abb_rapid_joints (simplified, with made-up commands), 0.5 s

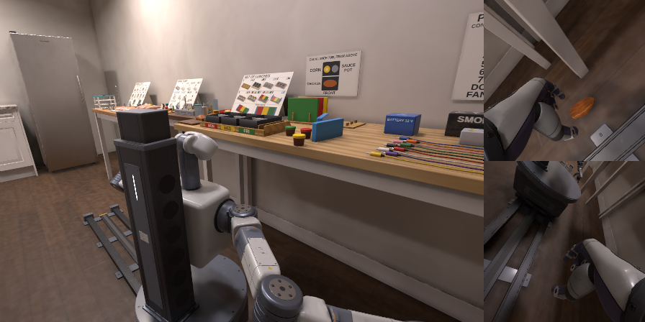R joints 91 136 -106 79 122 -98 -128, 17 -642 325, 1 0 -100, 36 93 0, 36, tips 15 11 125, 15 82 126, 6 43 74, -10 40 66, -22 39 60. L joints 92 90 -147 82 165 -21 -97, 328 579 132, -9 4 -100, -90 42 10, 43, tips 14 -7 125, 15 -86 126, 6 -43 74, -10 -40 66, -21 -39 60. Torso joints 111. Base. Camera -542 -670 1069, 77 56 -30, 58 -82 -4
T_ROB_R: MoveAbsJ [91.2,136.0,-105.8,79.3,121.9,-97.6,-127.5], v10, fine, tool0;
T_ROB_R: g_MoveTo 36.2;
T_ROB_R: Set_thumb [14.9,11.4,124.6];
T_ROB_R: Set_index [14.9,81.7,125.5];
T_ROB_R: Set_middle [5.7,43.5,74.2];
T_ROB_R: Set_ring [-9.8,40.1,66.3];
T_ROB_R: Set_little [-21.5,39.2,60.0];
T_ROB_L: MoveAbsJ [91.9,90.4,-147.2,82.4,164.6,-21.3,-96.5], v10, fine, tool0;
T_ROB_L: g_MoveTo 42.6;
T_ROB_L: Set_thumb [14.4,-7.0,124.6];
T_ROB_L: Set_index [14.9,-85.9,125.6];
T_ROB_L: Set_middle [6.2,-43.3,74.3];
T_ROB_L: Set_ring [-9.8,-40.2,66.0];
T_ROB_L: Set_little [-21.1,-38.9,59.7];
Set_torso [110.7];
Set_base [0.0,0.0,0.0];

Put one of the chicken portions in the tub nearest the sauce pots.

T_ROB_R: MoveAbsJ [91.0,136.0,-105.5,79.3,122.0,-97.7,-127.5], v10, fine, tool0;
T_ROB_R: g_MoveTo 36.5;
T_ROB_R: Set_thumb [14.8,10.8,124.6];
T_ROB_R: Set_index [14.8,81.9,125.5];
T_ROB_R: Set_middle [5.9,43.5,73.7];
T_ROB_R: Set_ring [-9.9,40.0,65.7];
T_ROB_R: Set_little [-21.0,38.4,59.6];
T_ROB_L: MoveAbsJ [81.3,72.1,-148.6,79.0,150.3,-7.0,-67.7], v150, fine, tool0;
T_ROB_L: g_MoveTo 40.1;
T_ROB_L: Set_thumb [15.2,-8.8,124.7];
T_ROB_L: Set_index [15.4,-84.6,125.7];
T_ROB_L: Set_middle [6.2,-43.5,74.1];
T_ROB_L: Set_ring [-10.0,-40.2,66.5];
T_ROB_L: Set_little [-20.7,-39.0,59.5];
Set_torso [108.8];
Set_base [0.0,0.1,0.0];
